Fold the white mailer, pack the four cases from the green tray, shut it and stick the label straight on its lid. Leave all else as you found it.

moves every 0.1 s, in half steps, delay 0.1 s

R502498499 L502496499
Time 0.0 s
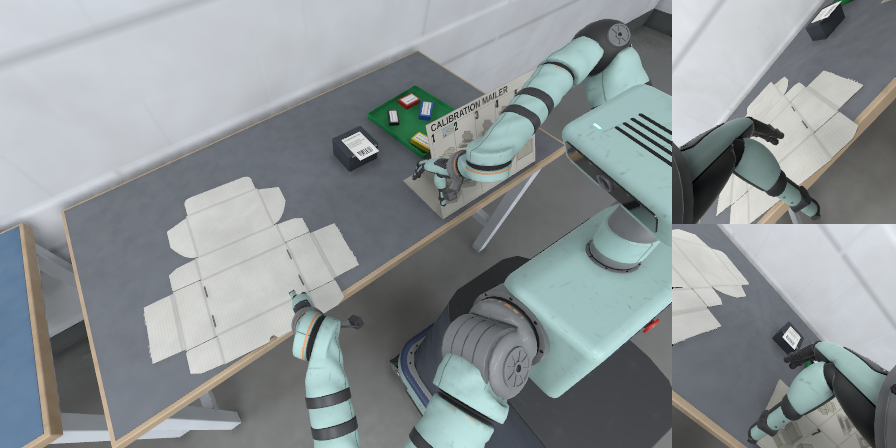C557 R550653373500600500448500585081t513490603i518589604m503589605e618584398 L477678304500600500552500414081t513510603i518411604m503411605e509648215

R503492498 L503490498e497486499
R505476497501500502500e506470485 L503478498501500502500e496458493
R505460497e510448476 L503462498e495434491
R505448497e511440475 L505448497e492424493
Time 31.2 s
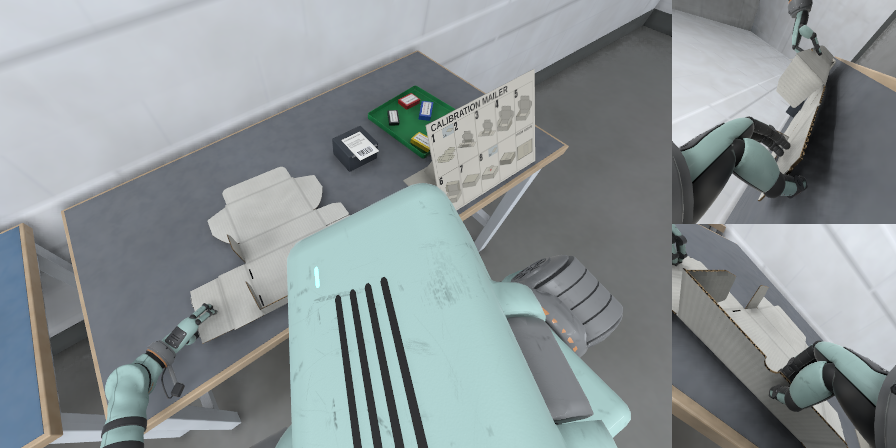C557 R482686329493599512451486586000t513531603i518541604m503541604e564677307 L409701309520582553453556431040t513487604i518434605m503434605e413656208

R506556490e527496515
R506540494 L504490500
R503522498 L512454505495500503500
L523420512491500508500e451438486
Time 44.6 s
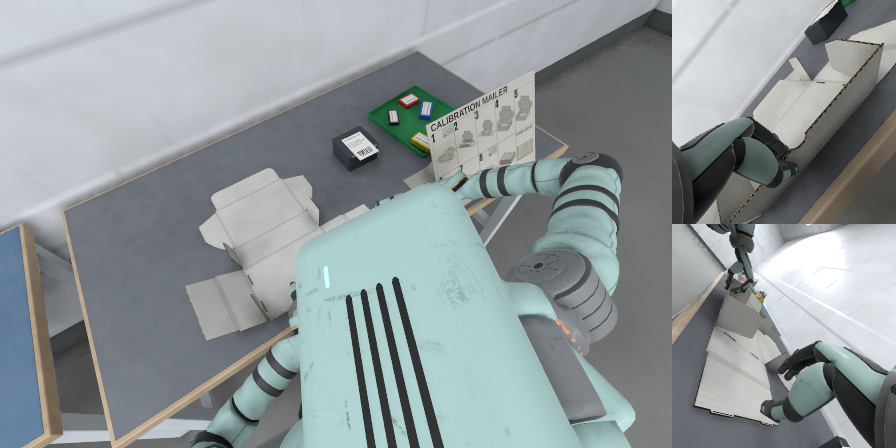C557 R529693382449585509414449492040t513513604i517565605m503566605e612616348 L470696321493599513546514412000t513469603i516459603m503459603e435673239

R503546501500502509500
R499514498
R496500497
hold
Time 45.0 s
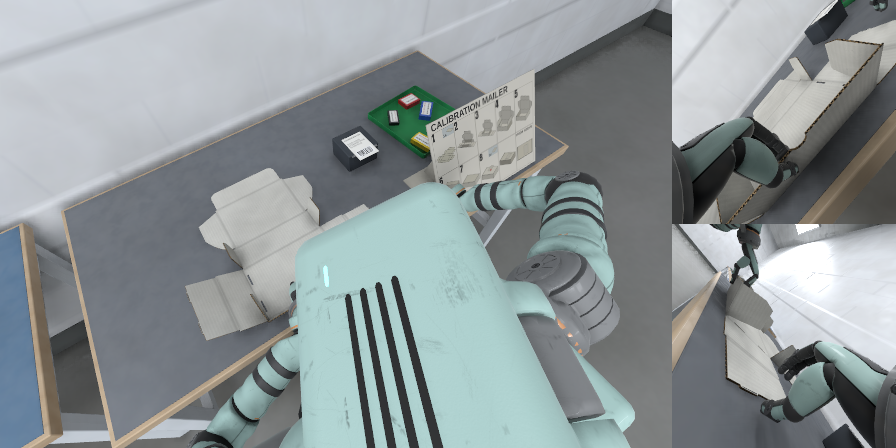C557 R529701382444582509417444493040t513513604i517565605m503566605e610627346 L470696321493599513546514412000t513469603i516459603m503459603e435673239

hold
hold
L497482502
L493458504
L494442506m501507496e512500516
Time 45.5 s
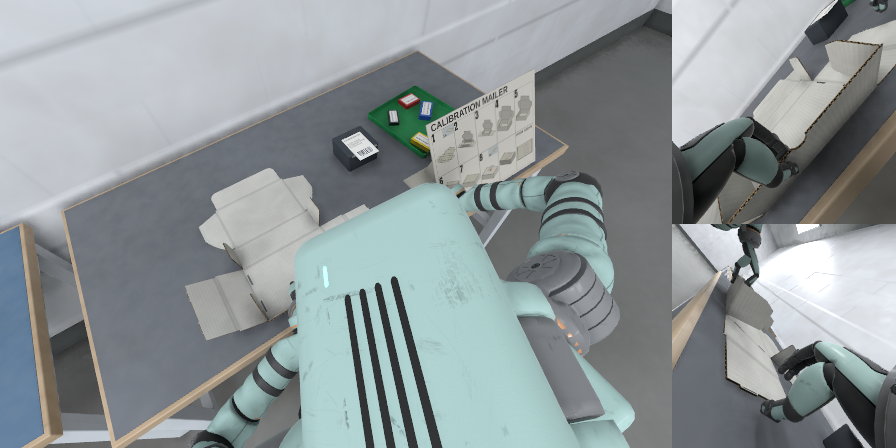C557 R529701382444582509417444493040t513513604i517565605m503566605e610627346 L469695321493599512546514412000t512468603i516458604m503458604e436673240

R496496493 L497442504e513500520
R471498477 L498462501
R450500464 L499490498t501476488m503508495
R462498473 L501530493
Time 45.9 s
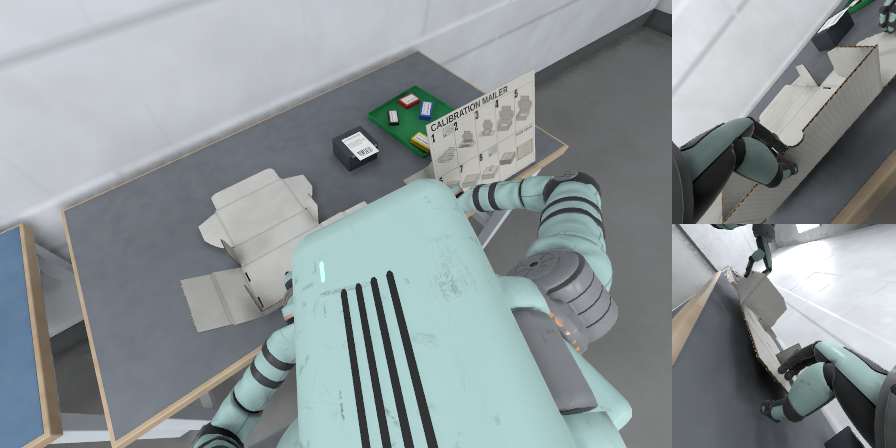C557 R526701380444582509417444493040t513513604i517565605m503566605e609628346 L468685323493599512546514412000t512468603i516458604m502458604e438673243

L503558489
L506556490m498505498e481496486
R498490497 L503542494
R489456492502500495500t500501500 L500522496
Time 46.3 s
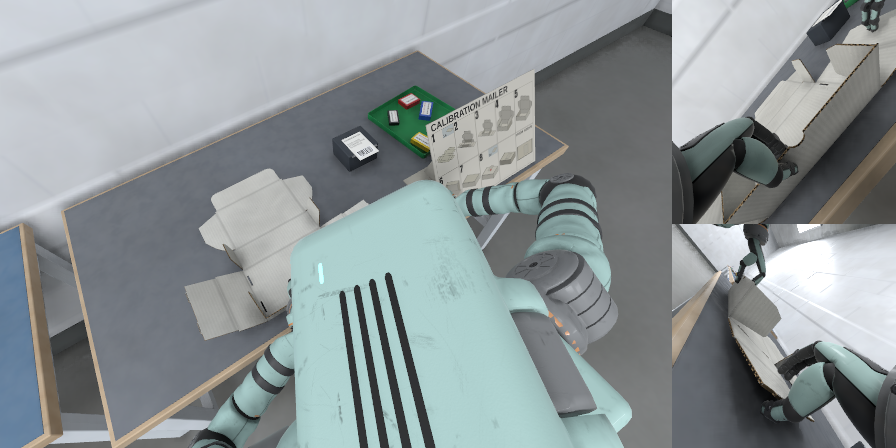C557 R521701377444582509417444493040t513512604i517565605m503566605e609629346 L469695321493599512546514412000t512468603i517458604m506458604e436673240

R479420487500500488500 Lt504476488m500507496
R466408480500500484500
R453410474502500483500
R443420468502500483500t500502500
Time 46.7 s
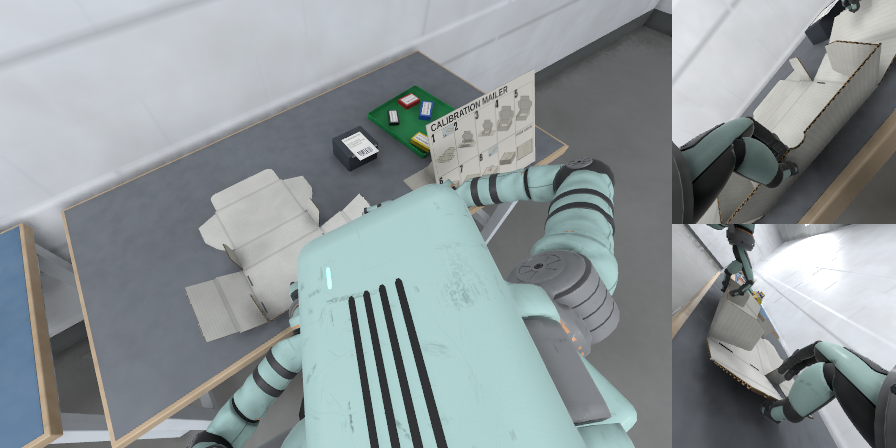C557 R518688375450586510413451493040t513512604i517565605m503566605e611618349 L470696321493599513546515412000t513469603i516459603m505458604e435673239

R436430463500500484500
R428442458500500484500
R426454454501498486500
R430464457500498491500
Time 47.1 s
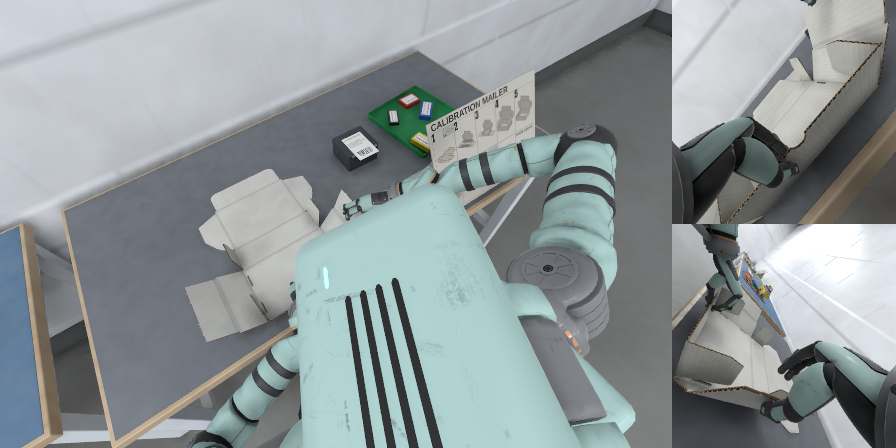C557 R504673367461592511408462493040t513512604i517565605m503566605e603603355 L469696321493599513546514412000t513469603i516459603m505459603e435673239

R439470461
R463458475
R484448495501498497500t501501500i500497500m500497500 Lt503474487i500513493m499506497
R477480529506490490500i500495500m500495500
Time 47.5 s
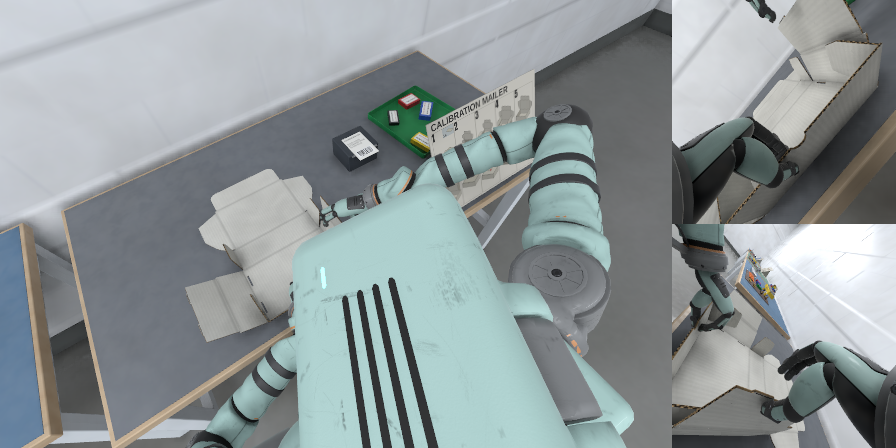C557 R492665359465593511406466492040t512513604i517565605m503566605e593597359 L469696321493599513546514412000t513469603i516459603m505459603e435673240

R462522560511480482500
R456542577515476478500t500504500i500499500m500499500
R455544580517476477500t501514498i500494499m500498499
R456542577517476477500t500504500i500499500m500498500
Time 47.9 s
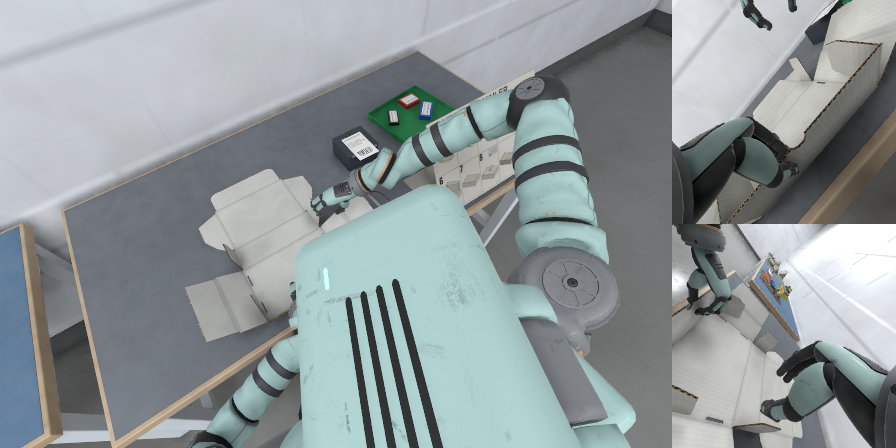C557 R485669372476596514405480476034t513515604i517561605m503561605e567583362 L469696321493599513546514412000t513469603i517459603m504459603e435673240

R458542576517476477500t500504500i500496500
R458542576516476480500t500511497i500492498m500494499
R460540568514478481500t499499500i500501500m500500501e412560485
R477526540511486487500e452548492
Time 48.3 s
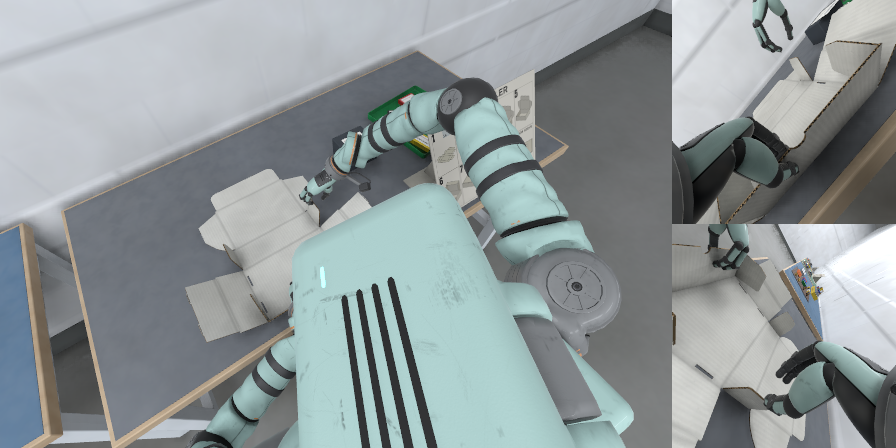C557 R477677388487597521409496459022t513522604i517556605m503559605e547586360 L469696321493599513546514412000t513469603i517459603m504459603e435673240

R493510513m500503501e489518497
Rt500496501
R501500497500502500500
hold
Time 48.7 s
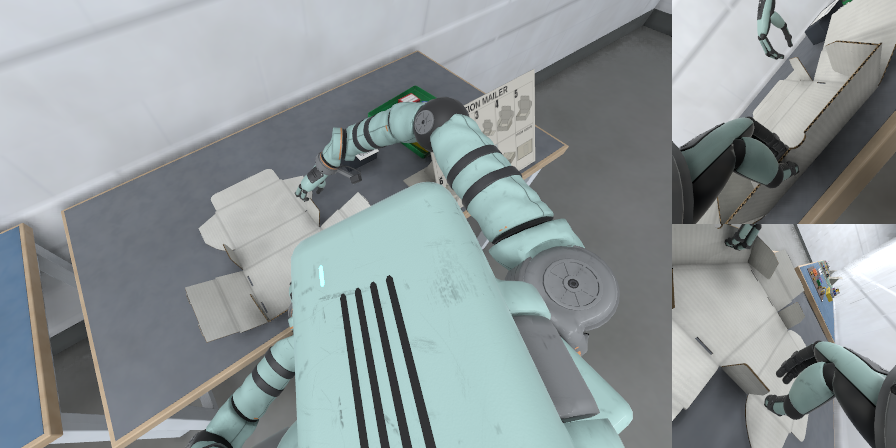C557 R475681394491597524412503453027t512520604i517559605m503560606e541592359 L469696321493599513546514412000t513469603i517459603m504459603e435673239

hold
R498522497t500503500i500498500m500497500 Lt503475488
R496544493t500505500i500496500m500494500e499544503 Lt503476489i500512494
R494552494t500505500e498552501 Lt503477489m500505497
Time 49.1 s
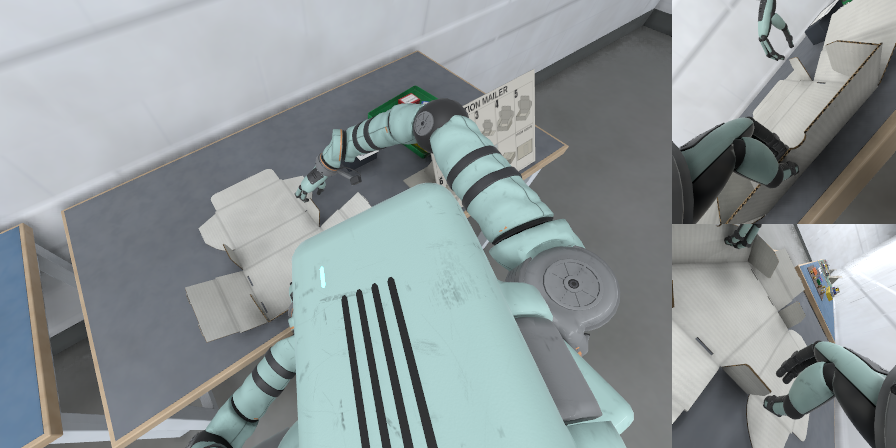C557 R474683393491597524412503453027t512519604i517559605m503559606e541594359 L469696321493599513546514412000t513469603i517459603m504459603e435673239

R494548494t500505500i500496500m500494500 Lt503478490
R497528495t500504500i500496500m500494500 Li501511495
R499506498t500504500i500496500m500494500 Lm499505498
Rt500504500i500496500m500494499
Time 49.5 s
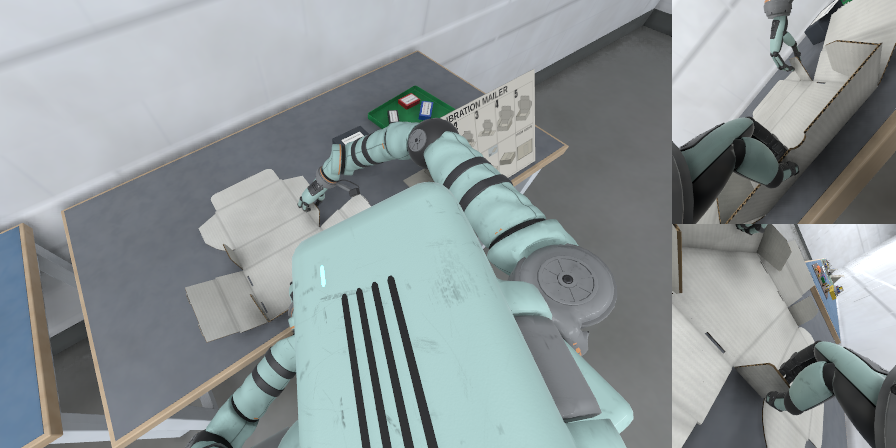C557 R474693392491597524412503453015t513525604i517554605m503552606e540603359 L469696321493599513546514412000t513469603i515459603m505459603e435673239

Rt500504500i500496500m500494499
Rt500504500i500495500m500494500 Lt503479491m501504498
Rt500504500i500495500m500495500
Rt500505500i500495500 L496508500
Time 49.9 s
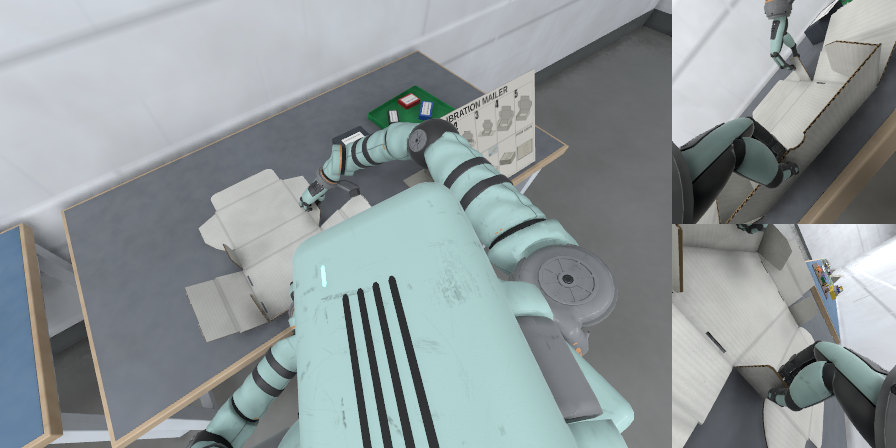C557 R474693392491597524412503453004t513530605i517548605m503544606e540603359 L470696321493599513546514412000t512469603i515459603m503459603e435673239

Rt500500499i500495500m500501500 L495508503
Rt500505498i500497499m500497499 L492508507
R500498496t501514495i500493497m501494497 L492508507
R504490482499502498500t502522491i499489494m501491495 L492508507
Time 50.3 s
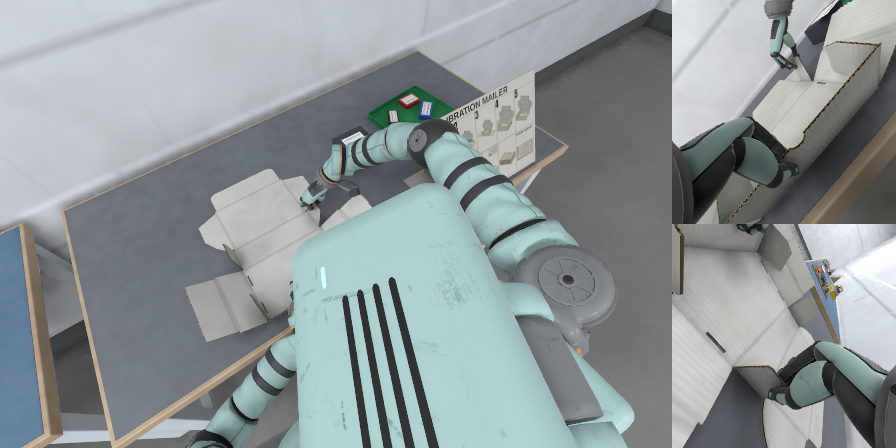C557 R474693392491597524412503453002t513530604i517544605m503544606e540603359 L469696322493599513546514412000t512469604i515460603m504459603e435672240

R507482464496504497500t503524489i499488493m501490494 L492508507
R510484453496514497500 L491508505
R512490448495524498500 L493508504
R511496446495528498500 L494508506
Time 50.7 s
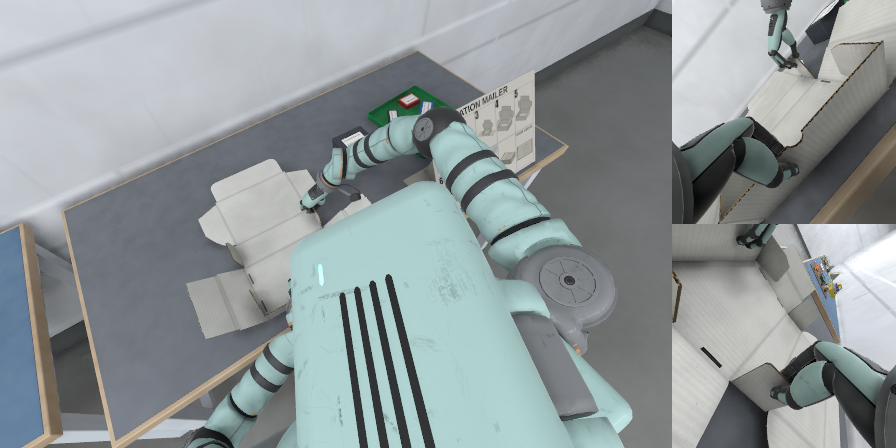C557 R475690386493597524409504458000t511533604i515543604m503544605e542596360 L468696323494599512546514412000t512469604i515460603m504459603e435672241

R509502447495532498500t506521491i502487494m501489494 L494510506
R505510447495534498500
R502516451493534499500
R502522455493532499500
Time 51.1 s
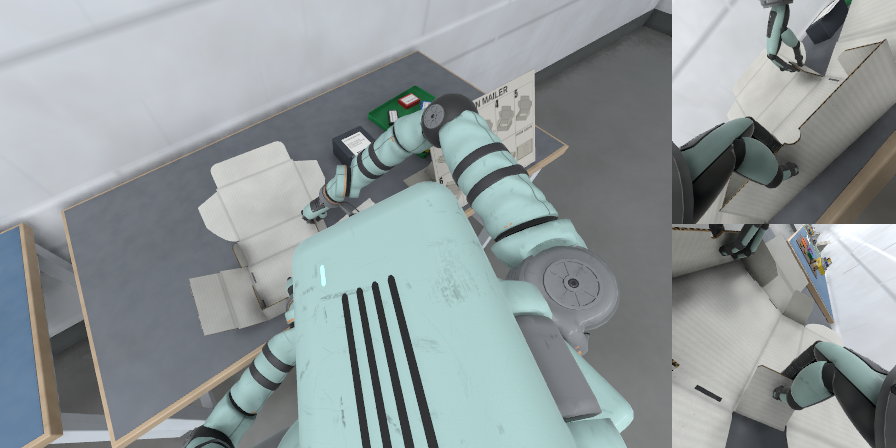C557 R477691376499598522402503480000t508533603i514543604m501544605e544591360 L468696324494599512546514412000t512469603i515459603m504459603e434672241

R503528460495530498500t510521491
R502532471495522498500
R500532484496512500500
R501522493t507520491i503484492m503491496
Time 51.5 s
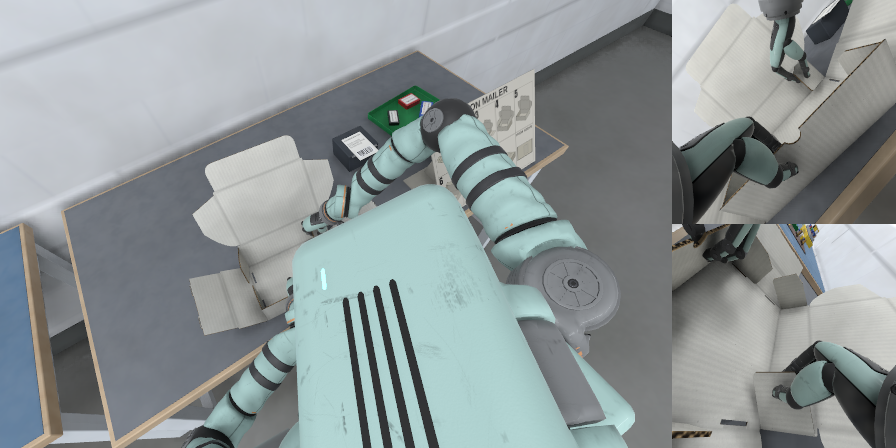C557 R477696368504598519400504501000t511534603i514545605m501543605e544594360 L468696324493599512546514412000t512469603i515459603m504458604e434672242

hold
Rt503519491m502493497
hold
R502508499500500500500t501522489i501483491m500492495 L497508502t502484494i502509496m500504498
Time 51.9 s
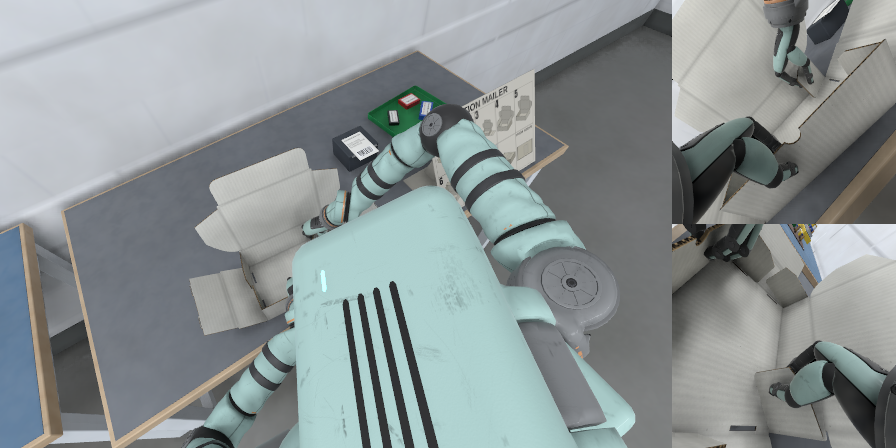C557 R477698367504598518400503503000t515534604i515544604m504541604e544597360 L468696324494599512546514412000t512469603i515459603m504458604e434672242

R503514494512500505500t502524488i501482491m500491495 L497500502t501495498i501503499m500501499
R506516490522500511500 L497492502t500501500i499500500m500499500
R504512495515500510500t501525487m501493496 L497492502t500501500i499499500m500499500
R503506498505500504500 L499488498t500501500i499498500m500498500
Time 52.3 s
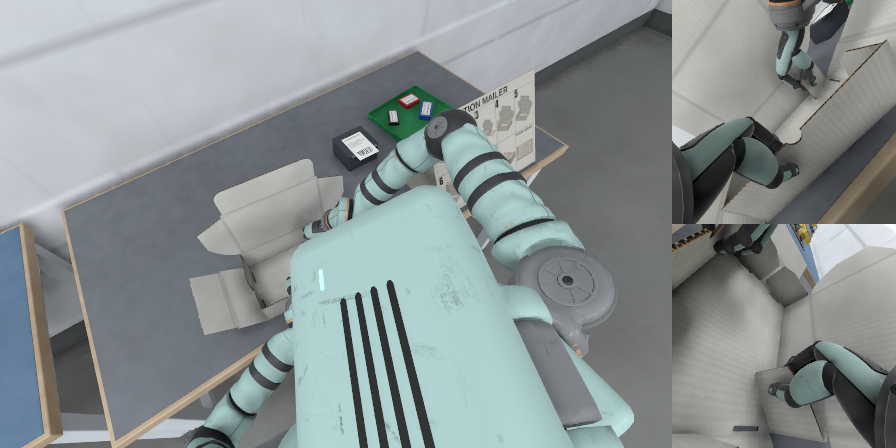C557 R478699366500596526400499503000t516534604i518545605m505540604e549601362 L467695324494599512546514412000t512471604i515458604m504458604e435672242

Rt499525487m498492495 L510454485t500501500i499497500m500497500e514506501
L517422472500502500500t500501499e528512501
L498420467504512500500t500507500i499490501m500492501e496500489
L469438469509520500500t500510500i501487501m500487501e443478472
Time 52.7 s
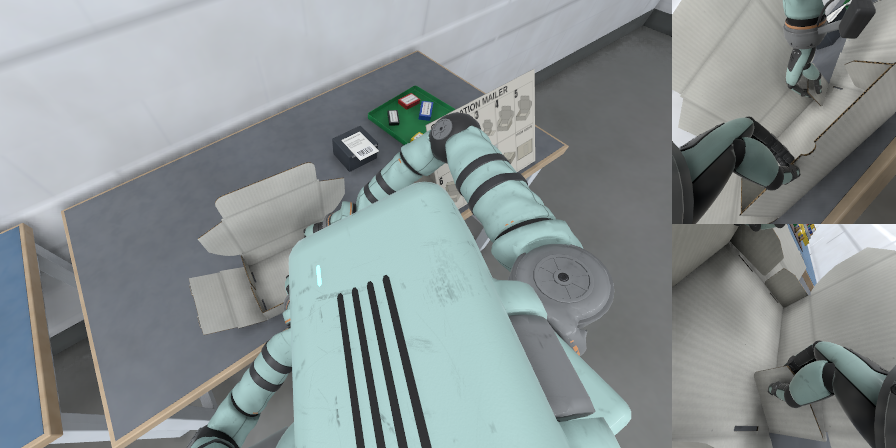C557 R478699366499596529400498504000t516534604i518544605m507541604e551603362 L469686321494599512545514412004t512472604i514456604m504455604e438673242

L441466473512526500500t500508501i501486501m500490501
R498506501 L427486479513530499500i503490501m500491501
L423494481515534498500
L423494481515534498500t501501500
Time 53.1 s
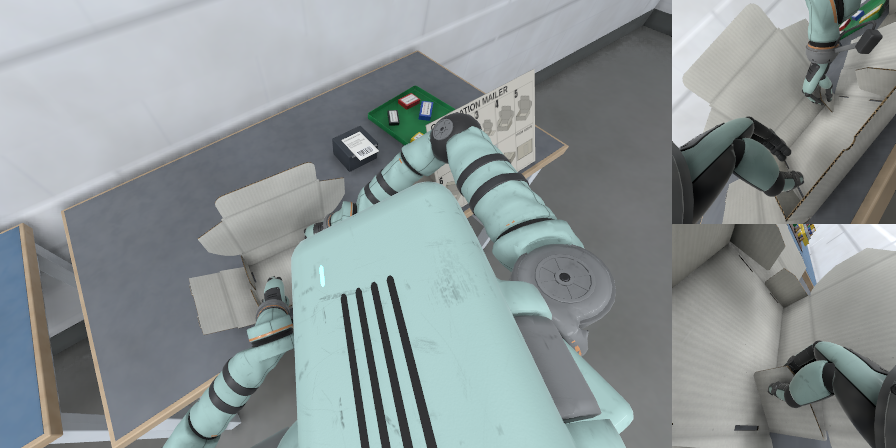C557 R478699366498596529400497503000t516534604i518544605m507541604e551603362 L458678316497598522528521406026t512481604i515442605m504443605e419664232

L421494482515532498500i501499500e415386417
L421496482515532498500m499499500
L421496482515534498500
L422496484515534498500
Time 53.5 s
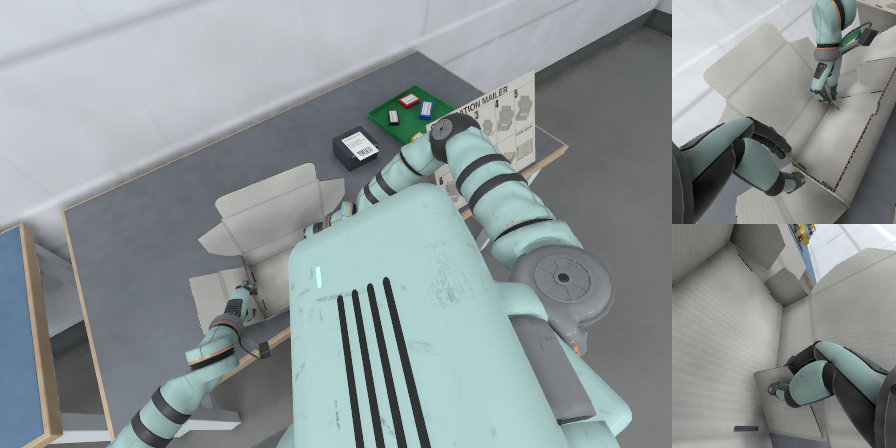C557 R478699366499596529400497504000t516534604i518544605m506541604e551603362 L441677312505595532505532405029t513482604i517440605m504440605e400640214

L422496484515534498500
L422496484515534498500
Rt498525487 L421494485517532497500
L419494486517530497500
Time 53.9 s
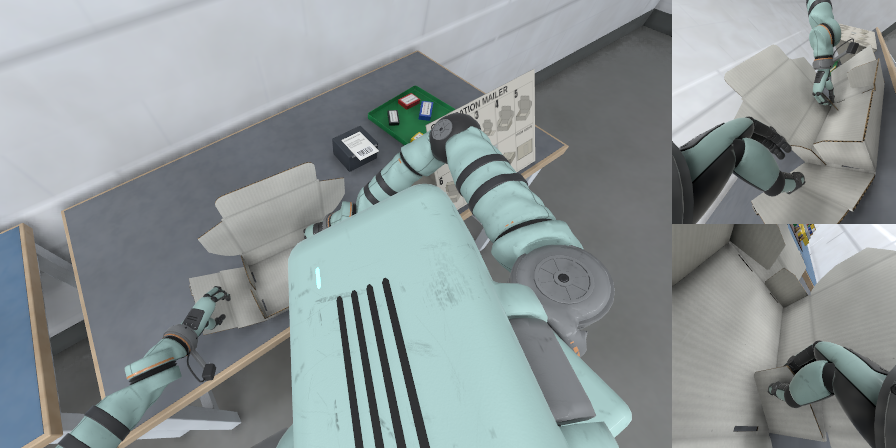C557 R478699366499596529400497504000t516534604i518544605m506541604e551603362 L425677309515590540480542412030t513482604i517440605m503439605e393618208

L420494483515532498500
L424498483513534499500
L431516483512530498500
L443536488511526499500
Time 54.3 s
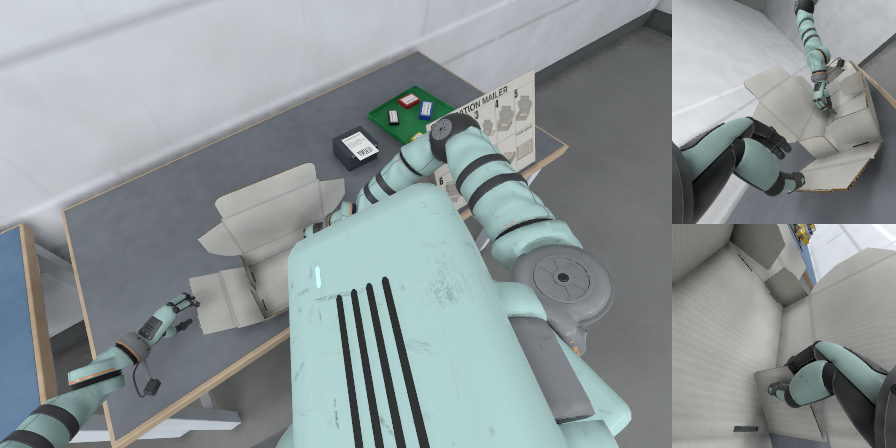C557 R478699366499596529400497504000t516534604i518544605m506541604e551603362 L407676306526585546461553425030t513482604i517440605m503439605e391606213

L468556493506516499500
Rt497525487 L492564498
L503542501
hold
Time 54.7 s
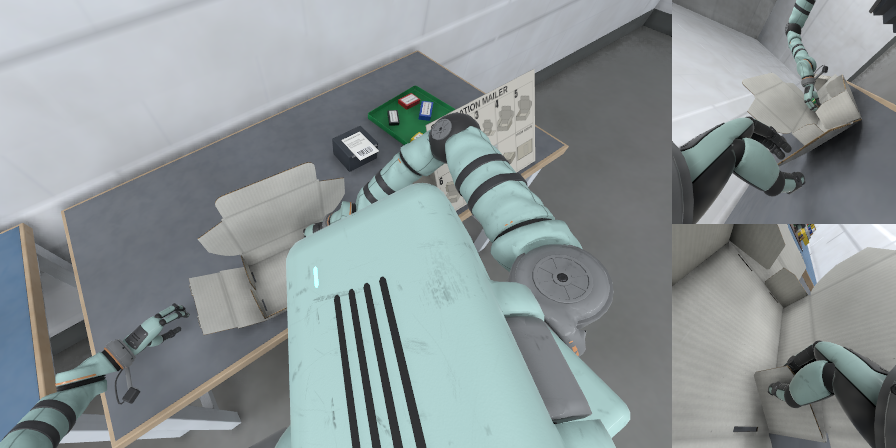C557 R477699366499596529400498504000t516534604i518545605m506541604e551603362 L398688304533582547452557433030t513482604i517440605m503439605e391617220

L504498500
hold
hold
hold
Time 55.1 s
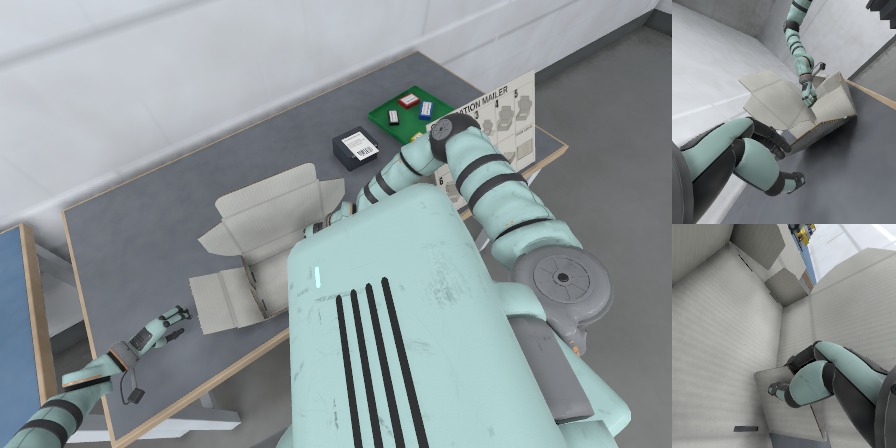C557 R478699366499596529400497504000t516534604i518544605m506541604e551603362 L399689304533582547453557433030t513482604i517440605m503439605e391618220

L504496503
hold
hold
L503498501
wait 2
R501504502495500498500
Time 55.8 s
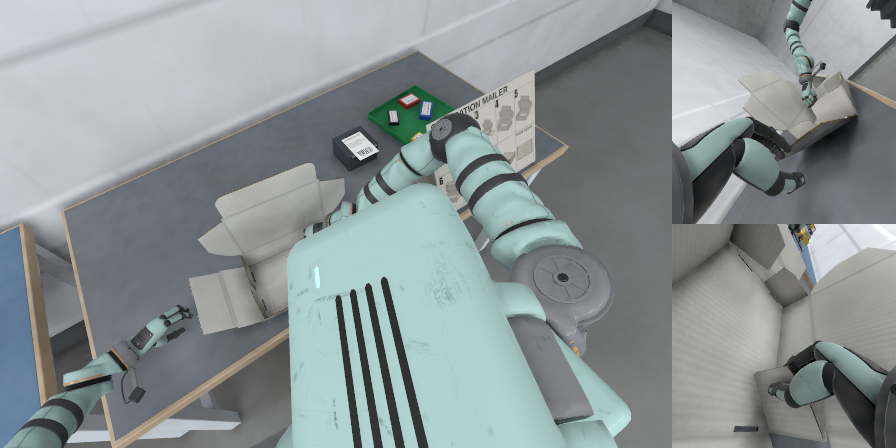C557 R478699366499596529400497504000t516534604i518544605m506541604e551603362 L399689304533582547453557433030t513482604i517440605m503439605e391618221

R500502504491500496500
R500502504494500497500
R501502502
hold
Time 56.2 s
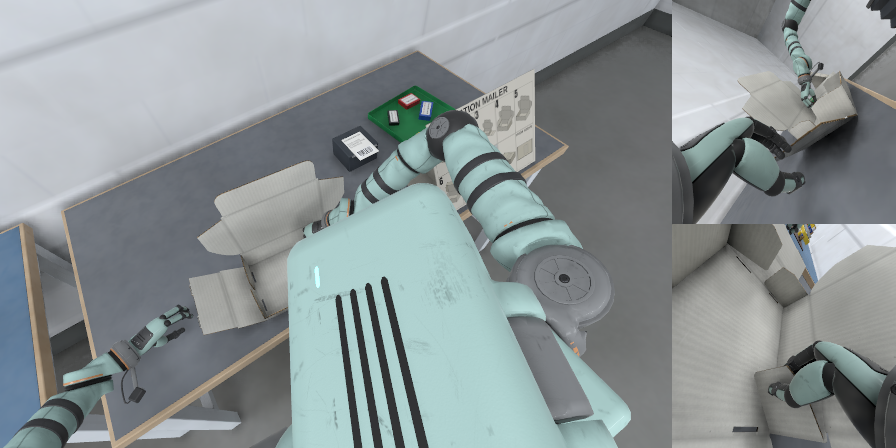C557 R477699366500597525400500504000t516534604i518545605m506541604e549601362 L399689304533582547453557433030t513482604i517440605m503439605e391618221

hold
R502502503494500497500 L494504501498500501500
R500500504490500494500 L489514504497502502500t500503500i500496500m500497500
L515516515498502501500t500507500i500492500m500492500
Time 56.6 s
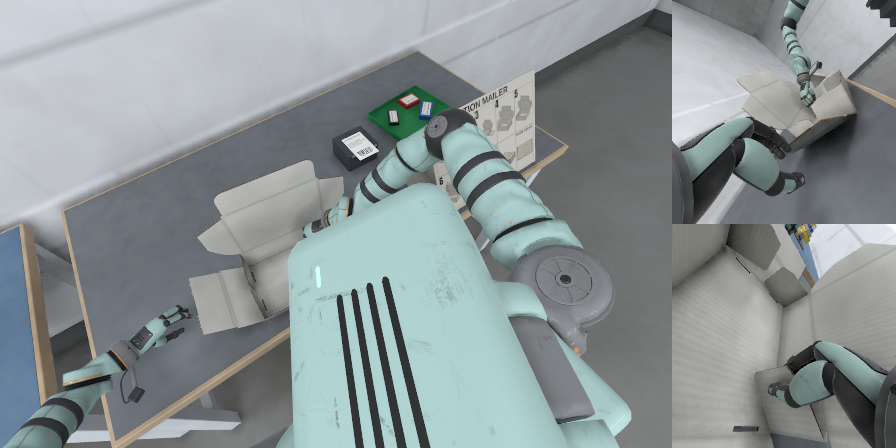C557 R477699366502598522400501504000t516534604i518545605m506541604e548600362 L398691305533583546452556432030t513482604i517440605m503439605e391618221

L547508526502504499500
L561480530507510496500
L564454533511516491500
Rt496525487m498492496 L568452535515518489500
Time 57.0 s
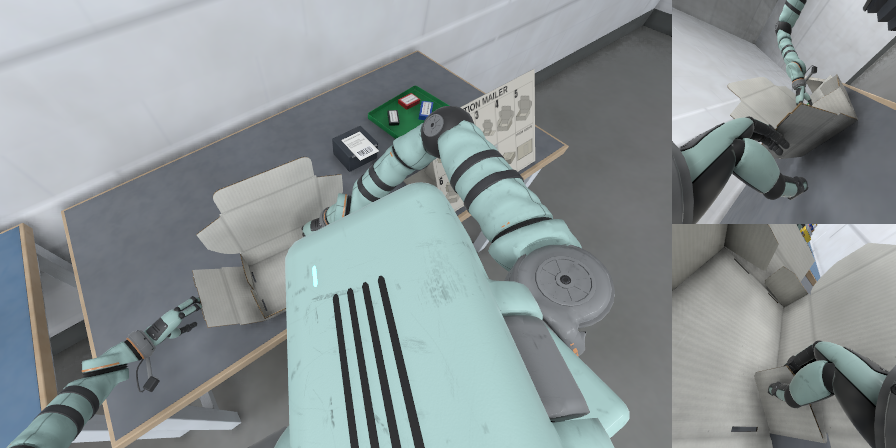C557 R477698367503598521400502504000t516534604i518545605m506541604e546598361 L407690310537581546450559437044t513488604i517432605m503432605e391621224

L570464539514520488500
L574476541513522486500m501500500
L575486543513524486500
R505510497505498504500 L571498541511524487500
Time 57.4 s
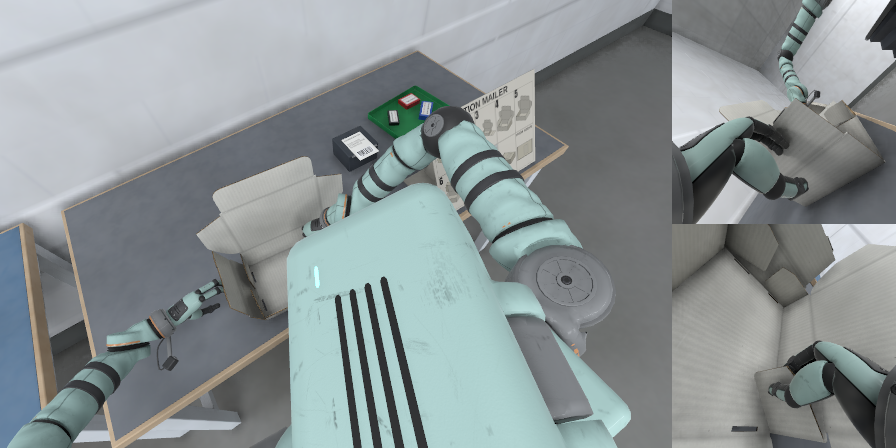C557 R477698367503598521400502504000t515534604i518545605m506540604e546598361 L423683319552571547447570452044t513489604i517432605m503432605e392623230

R506514494511498508500 L563510538510524490500
L554520536509522491500
R503508501504500503500 L545524532503518494500i501499500
L532522524495510507500
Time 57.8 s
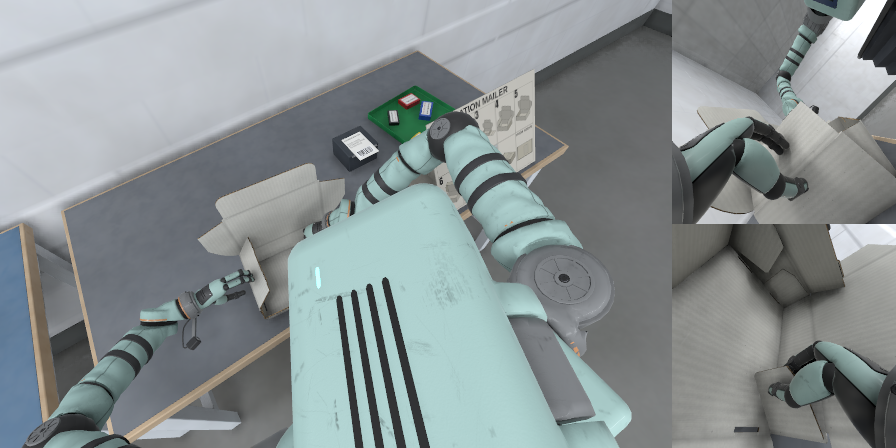C557 R477699366500597526400499504000t515534604i518544605m506540604e550602362 L436685327566563541447578467044t513489604i517433605m504432605e397632244

L522516515486502524500
L517508509484498532500m499500500
L515506506484496537500
L515508506487494537500m499500501
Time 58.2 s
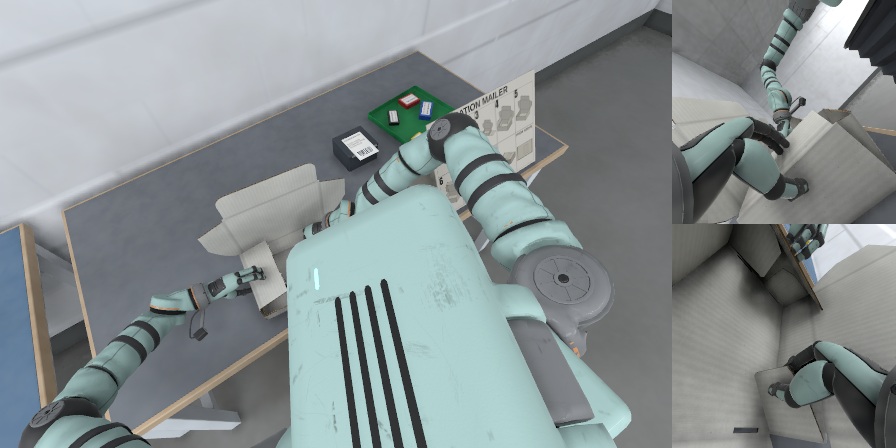C557 R477699366500596527400499504000t515534604i518544605m506540604e550603362 L440689329555576534434565462046t513490604i518432605m504432604e397630249

L512510505488494536500
L511512503488494536500t500499501
L512512505489494538500t500498501i499500500m500500501
L511512503491494537500
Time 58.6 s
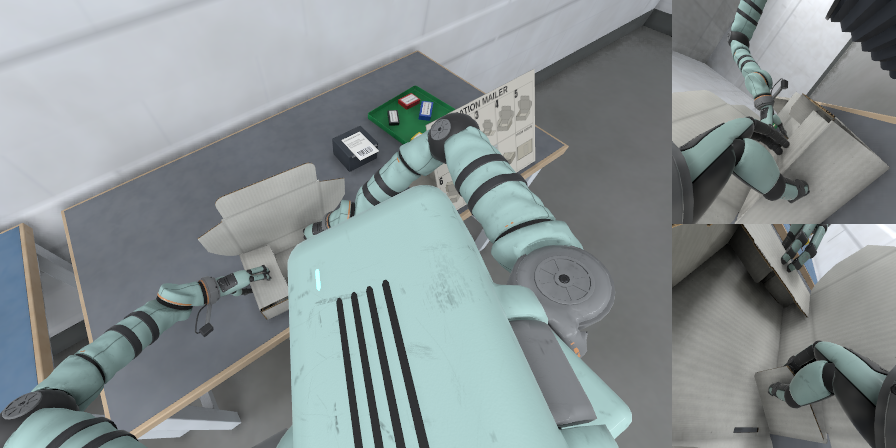C557 R477699366500596527400499504000t515534604i518544605m506540604e550603362 L441691330531591529421541454048t512492604i518431605m503431605e394620251

L508514502491496537500t501498500i499501500
L508522502492496539500t501492499i500505500m501503499
L507530501495496537500
L503530501496498525500m501503501
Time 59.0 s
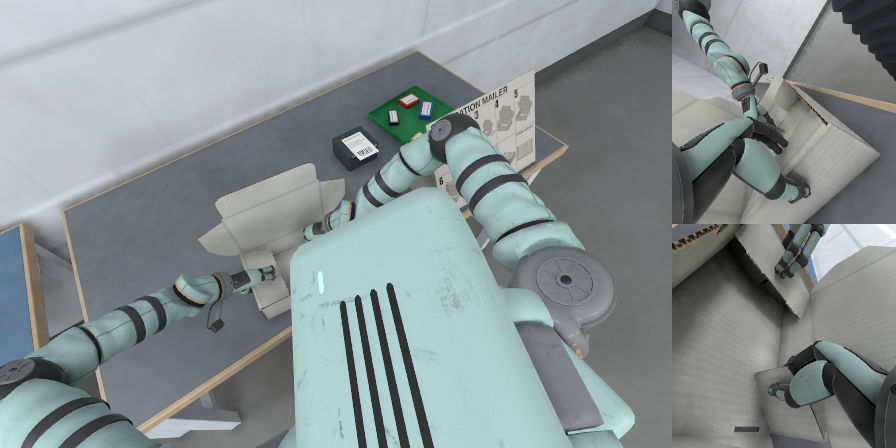C557 R478699366499596527400498504000t515534604i518544605m506540604e550603362 L443693330505596526415518451050t512493605i517429605m503431604e395608259

Lt501492500
L500502500t501491500
Lt501489500i500504500m500503500
Lt501488499i500506500
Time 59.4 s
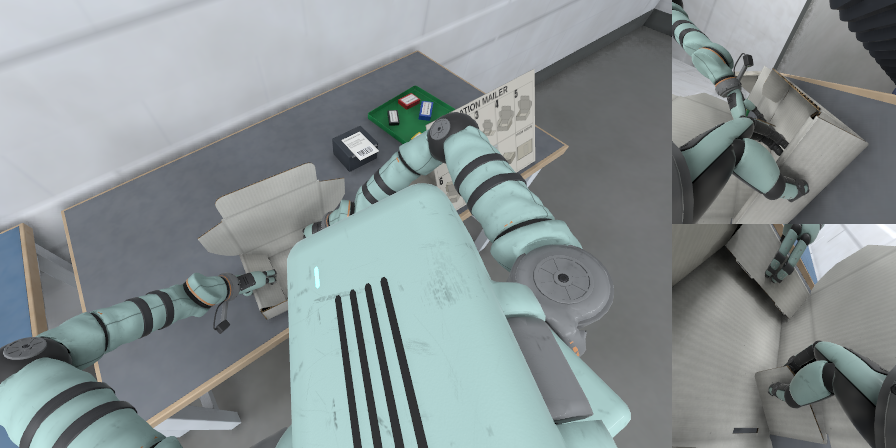C557 R477699366500596527400499504000t515534604i518544605m506540604e550603362 L442696330497597525414510450044t512490604i518434605m504433605e397604265

L503500501500498500500t501491500i500504500m500502500
Lt501494500i500502500
Lt501493500i500501500m500499500
L503502501498500505500t502484498i500507499m500502499
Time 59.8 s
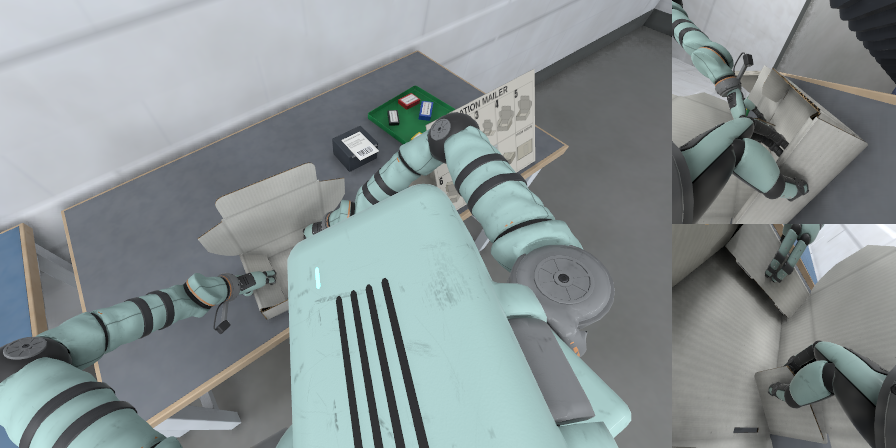C557 R477699366500596527400499504000t515534604i518544605m506540604e550603362 L442696330497597525414510450042t512490605i518435605m504436605e398604265

L504504500498498513500t502481497i500508498m500503499
L502508499501498513500t503479496i500510498m500505499
L501510497502498512500t503479496i500510498
L501510497503500510500t503479496m500503500
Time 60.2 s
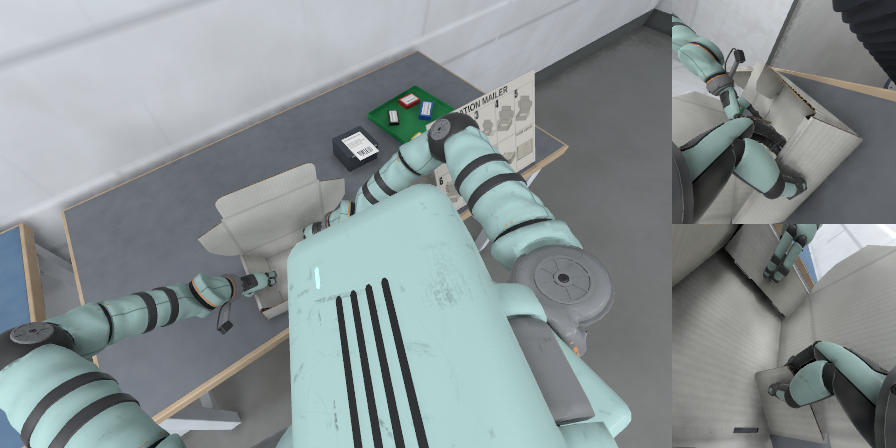C557 R477699366500596527400499504000t515534604i518544605m506540604e550603362 L442697330489596525414503449035t512487604i518439604m504439604e400601268

L501512497504500507500t504480496i499509499
L501512497504500507500t504480496m500502500
L501510497504500507500t504477495i500510498m500505499
L502508499501498506500t504477494i500510497m500506499
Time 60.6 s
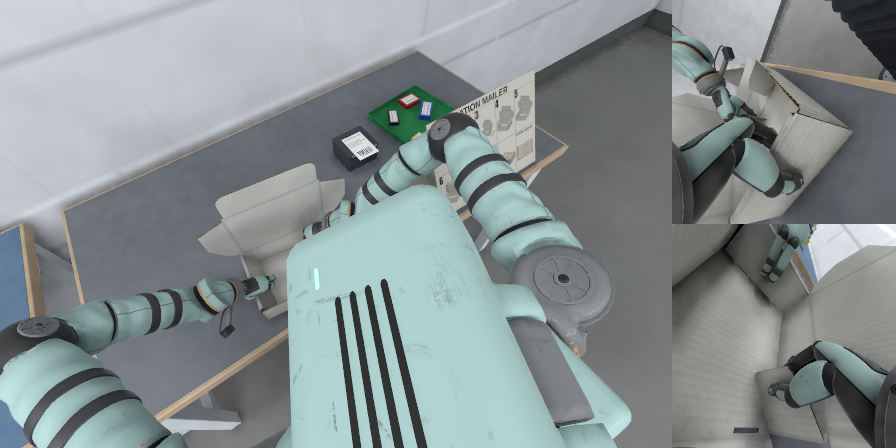C557 R477699366500596527400499504000t515534604i518544605m506540604e550603362 L440699329483594528414499449025t512481603i517445604m504442604e401600270

L502508499500498504500t505476493i500510497m500506499
L502506499499500503500t505476492i500510497m500505499
L500506500t505475492i500511497
L497508499497500502500t505475491i500512496
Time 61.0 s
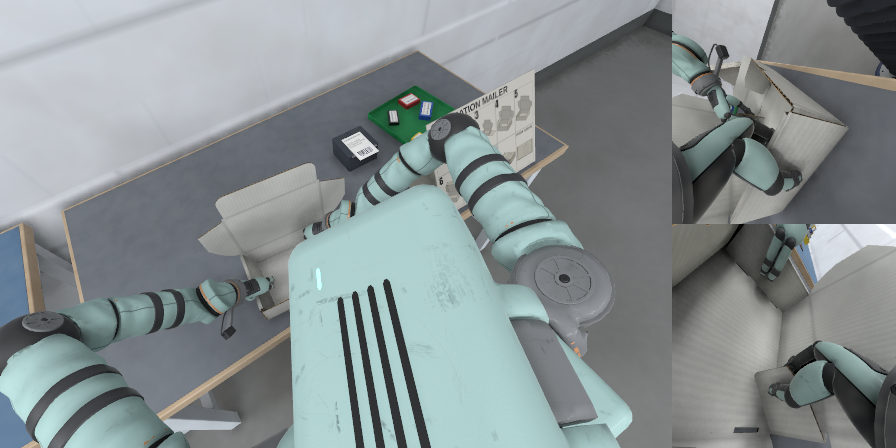C557 R477699366500596527400498504000t515533604i518544605m506540604e550603362 L440700329479594528414496449019t512478604i517447604m504447603e401599271

Rt496526487i498483491m498493497 L496508497t505474491m500504499
L494508497502500495500t505474490i500514495
L489506497508502486500
Rt496525486i498482490m499495497 L488504495508502486500
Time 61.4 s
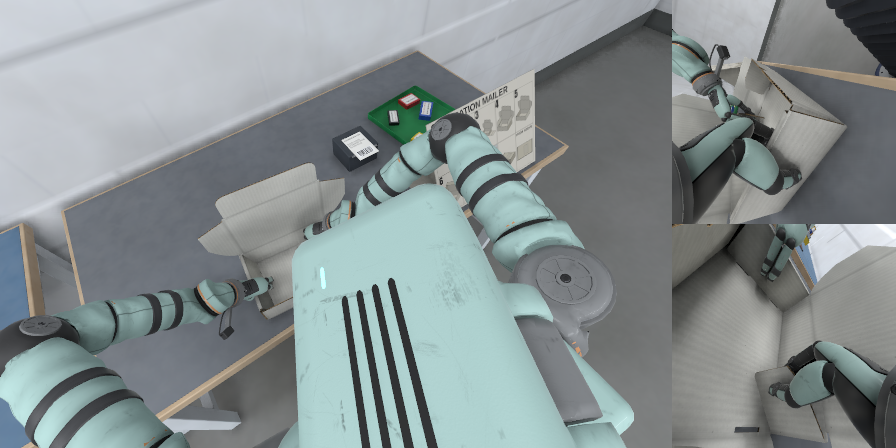C557 R478699366499596527400498504000t515534604i518545605m505540605e550603362 L439700328482594529413499450018t512476603i518447604m504446604e401600270

Rm499496498 L491504496509500491500t505476491i499515495m500506498
L495502498508498493500t504479492i499517494m500508497
Rt496525487m500498500 L495500498508498493500
L496500497508498493500
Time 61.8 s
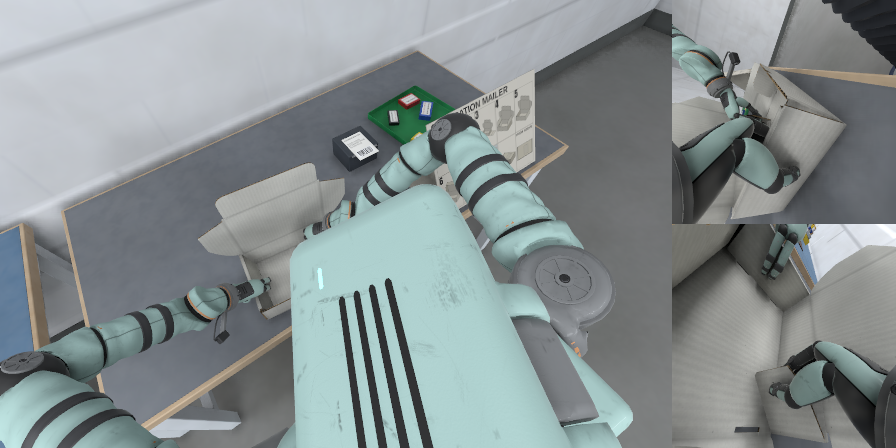C557 R477699366499596527400498504000t515534603i518545605m503540605e550603362 L438700328489593535413508451016t512473603i518445605m504445604e396607261

L496498497508498493500t505478491i498518493m500510496
L497496499
R503506501t495525487i498482491m500496498 Lt505478492i499518493m500510496
L500496500502500499500
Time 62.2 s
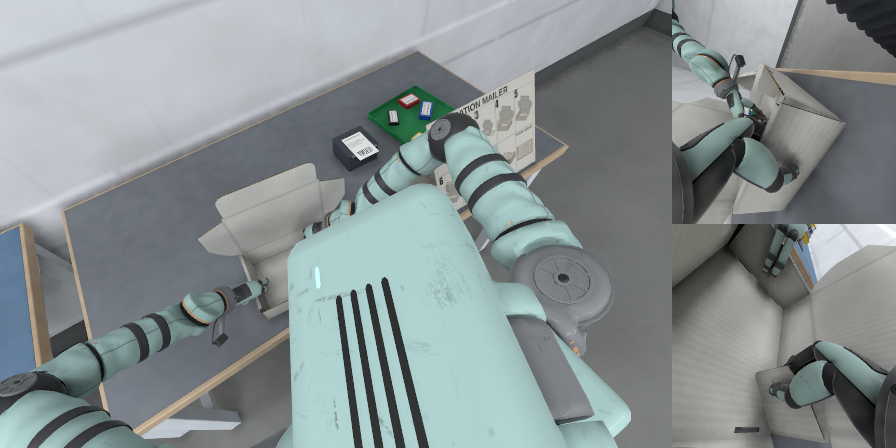C557 R477699366500596527400498504000t515534603i518545605m504541605e550603362 L438700328492592538414513451009t513471602i517450604m503449603e394612255

Lt503480492i500512495m501507497
Rt496524488i499480490 Li498513494m501507497
hold
Lt502482493i498511495m500506497
L504498500502498508500t501492498i499505499m500503499
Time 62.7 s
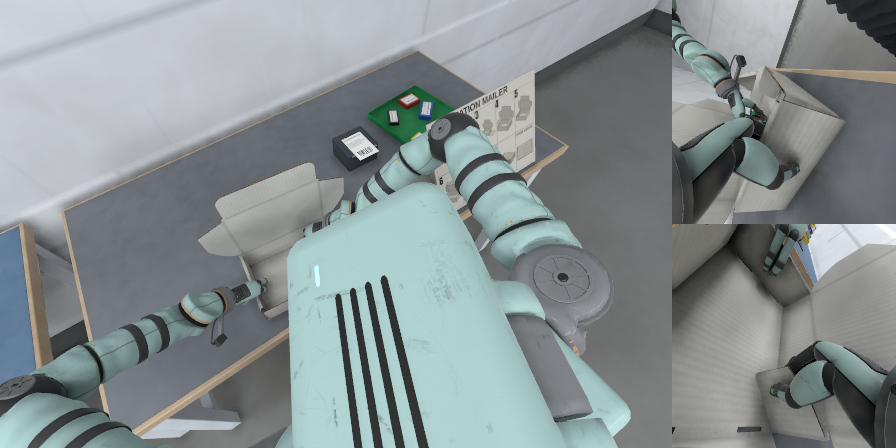C557 R477699366499596527400498504000t513534603i517545605m503541606e550603362 L438700328492592539414513451004t514469603i519453603m504451603e394613254

L504498500504498516500t500499500i501500500m500501500
L505500502506498519500i501501500
L505500502508496518500
L504506500509496516500m500501499
